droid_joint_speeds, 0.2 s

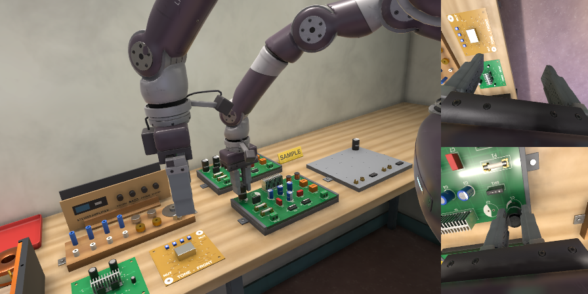R joints -4 52 34 53 0 41 39, 551 -154 51, 0 0 -100, 57 82 0, 23. L joints -1 38 -5 101 0 46 37, 494 179 235, 0 0 -100, -59 81 0, 94. Torso joints 756. Base. Camera 205 538 482, 47 -81 -36, -88 -46 -11

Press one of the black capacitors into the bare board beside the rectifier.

[0.00, 0.02, 0.00, -0.01, 0.00, -0.01, 0.00, 1.00, 0.00, 0.00, 0.00, 0.00, 0.00, 0.00, 0.00, 0.00, 0.000, 0.000, 0.000, 0.00]
